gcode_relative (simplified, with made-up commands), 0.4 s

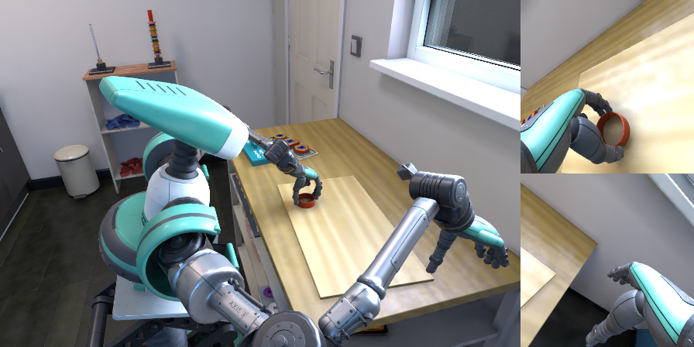R 591 -349 194, 0 0 -100, 100 -1 0, 96, tips 15 -12 123, 21 106 124, 4 106 125, -13 107 122, -28 104 102. L 484 170 34, 0 -1 -100, -97 -25 0, 60, tips 15 -6 125, 24 -80 126, 6 -82 125, -10 -40 66, -21 -39 60. Base. Camera 115 -746 696, 20 84 -50, 97 -25 -5

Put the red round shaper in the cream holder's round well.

T2 G91 G1 X2.7 Y20.8 Z32.2 A0.0 B0.0 C0.7 S55.7
T2 M100 (thumb) 0.0 -1.3 0.0
T2 M100 (index) -0.5 -1.9 0.0
T2 M100 (middle) 0.0 1.9 0.3
T2 M100 (ring) 0.0 -0.5 -1.3
T2 M100 (little) -0.2 -0.6 -1.5
